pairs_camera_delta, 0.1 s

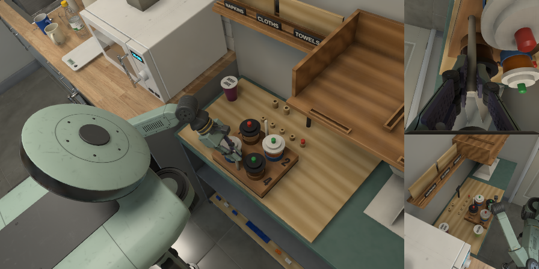R 117 71 1136, 67 62 41, 45 -78 44, 10. Base. Camera 1128, -21 -57 -79

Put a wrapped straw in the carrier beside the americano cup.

position x=+0 y=+0 z=+1 rotation rx=+0.1 ry=-0.1 rz=+0.0 grip=+20
